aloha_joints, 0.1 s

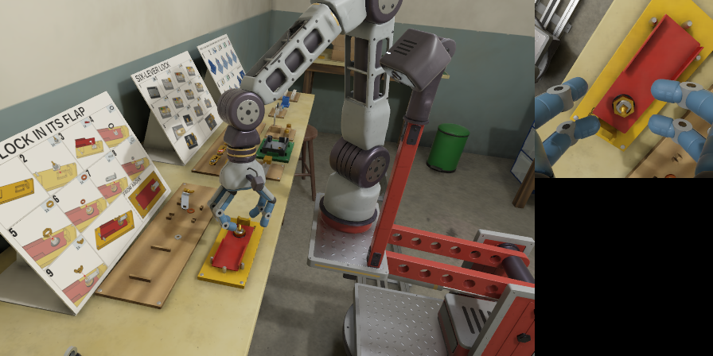R joints -45 7 124 14 48 -1, 574 321 60, -10 14 -98, 79 61 1, 56, tips 18 -40 142, 18 31 132, -18 31 132, -18 -31 132. Torso joints 245. Base. Camera 440 942 539, 12 -86 -49, -98 -19 8
[-0.793, 0.117, 2.166, 0.237, 0.843, -0.023, 0.44, 0.018, -0.040, 0.142, 0.018, 0.031, 0.132, -0.018, 0.031, 0.132, -0.018, -0.031, 0.132, 0.245, 0.000, 0.000, 0.000]

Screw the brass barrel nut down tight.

[-0.793, 0.121, 2.169, 0.238, 0.835, -0.025, 0.31, 0.018, -0.031, 0.130, 0.018, 0.021, 0.131, -0.018, 0.022, 0.131, -0.018, -0.021, 0.131, 0.245, 0.000, 0.000, 0.000]
